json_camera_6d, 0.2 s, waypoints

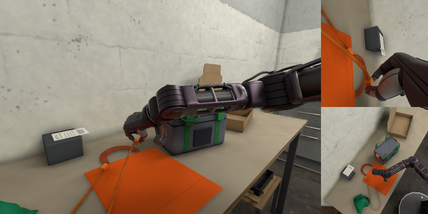R -73 101 498, -1 69 72, -97 -18 16, 3, tips 13 28 105, 14 50 105, 5 38 53, -8 34 49, -18 34 44. Base. Camera 314, 1 -97 -22
{"arm": {"position": [-0.073, 0.101, 0.498], "rotation": [-0.242, 0.701, -0.671, -0.970, -0.180, 0.162], "gripper": 0.003, "thumb": [0.013, 0.028, 0.105], "index": [0.014, 0.050, 0.105], "middle": [0.005, 0.038, 0.053], "ring": [-0.008, 0.034, 0.049], "little": [-0.018, 0.034, 0.044]}, "base": [0.000, 0.000, 0.000]}

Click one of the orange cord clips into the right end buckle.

{"arm": {"position": [-0.055, 0.042, 0.498], "rotation": [-0.404, 0.576, -0.711, -0.913, -0.305, 0.271], "gripper": 0.000, "thumb": [0.014, 0.040, 0.100], "index": [0.015, 0.038, 0.101], "middle": [0.005, 0.038, 0.053], "ring": [-0.008, 0.034, 0.048], "little": [-0.018, 0.034, 0.044]}, "base": [0.000, 0.000, 0.000]}
